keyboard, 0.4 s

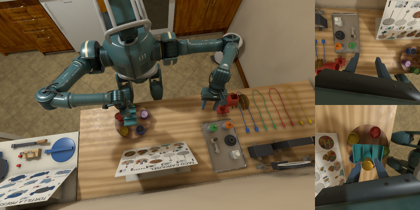R -200 886 301, 0 100 1, -38 0 93, 41. L 248 779 286, -3 94 -33, -100 0 10, 48. Base. Camera 1920, -2 93 36, 100 2 0

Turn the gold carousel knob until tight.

R> q40
